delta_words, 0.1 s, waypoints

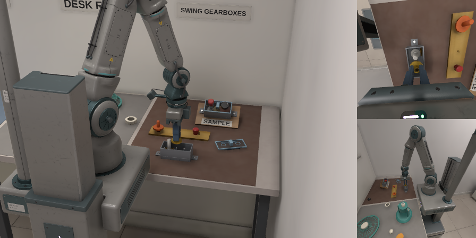R -3 773 1293, 1 100 1, 20 -1 98, 14. Base. Camera 856, 0 48 88, 100 0 0

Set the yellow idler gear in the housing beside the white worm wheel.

R right 1 down 17 tipaway 0 close 13 B500500500
